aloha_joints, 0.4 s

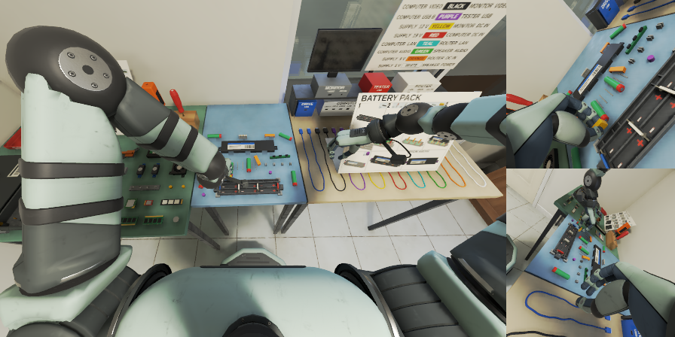R joints 155 32 -13 110 -21 -38 -83, 444 -272 167, 1 1 -100, 35 94 2, 12, tips 13 27 105, 20 51 106, 5 52 105, -8 33 56. L joints 132 0 34 131 39 29 24, 432 92 58, 0 0 -100, -100 1 0, 4, tips 12 -31 104, 19 -48 105, 5 -48 105, -9 -35 47. Torso joints 690. Base. Head 0 58. Camera 123 -1 609, 53 0 -85, 0 -100 0
[2.302, 0.005, 0.593, 2.279, 0.680, 0.497, 0.416, 0.05, 0.012, -0.031, 0.104, 0.019, -0.048, 0.105, 0.005, -0.048, 0.105, -0.009, -0.035, 0.047, 2.710, 0.551, -0.234, 1.928, -0.363, -0.663, -1.453, 0.15, 0.013, 0.027, 0.105, 0.020, 0.051, 0.106, 0.005, 0.052, 0.105, -0.008, 0.033, 0.056, 0.690, 0.000, 0.000, 0.000, -0.001, 1.014]

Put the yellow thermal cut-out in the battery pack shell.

[2.259, -0.008, 0.559, 2.287, 0.694, 0.545, 0.460, 0.00, 0.014, -0.042, 0.100, 0.019, -0.042, 0.103, 0.005, -0.043, 0.103, -0.009, -0.035, 0.048, 2.711, 0.551, -0.235, 1.929, -0.362, -0.663, -1.454, 0.15, 0.012, 0.027, 0.105, 0.020, 0.052, 0.106, 0.005, 0.052, 0.105, -0.008, 0.033, 0.056, 0.690, 0.000, 0.000, 0.000, -0.001, 1.014]
